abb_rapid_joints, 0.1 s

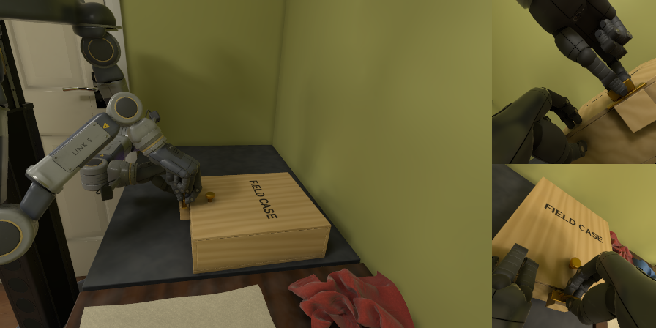R joints 40 21 -78 122 -2 -96 39, 404 -76 116, 0 0 -100, 100 6 0, 0, tips 12 39 123, 22 52 124, 3 56 126, -10 43 56, -22 42 51. L joints 31 10 -113 91 -78 -99 93, 388 13 92, 74 23 -63, -61 -19 -77, 24, tips 15 -27 125, 23 -66 125, 7 -67 126, -10 -40 66, -21 -39 59. Torso joints 564. Base. Camera 581 -658 469, -5 91 -40, 100 8 5
T_ROB_R: MoveAbsJ [40.3,21.1,-78.4,121.5,-2.0,-95.7,38.8], vmax, fine, tool0;
T_ROB_R: g_MoveTo 0.0;
T_ROB_R: Set_thumb [11.6,39.3,123.5];
T_ROB_R: Set_index [22.2,51.7,124.1];
T_ROB_R: Set_middle [3.1,55.7,126.4];
T_ROB_R: Set_ring [-10.0,43.1,55.9];
T_ROB_R: Set_little [-22.0,41.8,50.7];
T_ROB_L: MoveAbsJ [30.8,10.1,-112.8,91.3,-77.9,-98.9,92.9], vmax, fine, tool0;
T_ROB_L: g_MoveTo 23.9;
T_ROB_L: Set_thumb [14.9,-27.4,124.5];
T_ROB_L: Set_index [23.1,-65.9,125.3];
T_ROB_L: Set_middle [6.7,-66.6,125.6];
T_ROB_L: Set_ring [-9.8,-40.1,65.9];
T_ROB_L: Set_little [-21.1,-39.3,59.5];
Set_torso [563.9];
Set_base [0.0,0.0,0.0];

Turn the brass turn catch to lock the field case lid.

T_ROB_R: MoveAbsJ [35.4,21.2,-76.3,120.7,-6.4,-99.5,45.8], vmax, fine, tool0;
T_ROB_R: Set_thumb [14.6,64.3,111.5];
T_ROB_R: Set_index [20.5,40.2,119.0];
T_ROB_R: Set_middle [5.1,38.7,117.4];
T_ROB_R: Set_ring [-10.2,42.6,55.7];
T_ROB_R: Set_little [-21.5,41.4,51.0];
T_ROB_L: MoveAbsJ [30.8,10.0,-112.7,91.1,-77.6,-98.8,93.0], vmax, fine, tool0;
T_ROB_L: g_MoveTo 20.0;
T_ROB_L: Set_thumb [15.2,-27.6,124.8];
T_ROB_L: Set_index [24.1,-65.9,125.3];
T_ROB_L: Set_middle [6.3,-58.8,123.3];
T_ROB_L: Set_ring [-9.9,-40.0,66.5];
T_ROB_L: Set_little [-21.7,-39.4,59.0];
Set_base [-0.2,0.0,0.0];
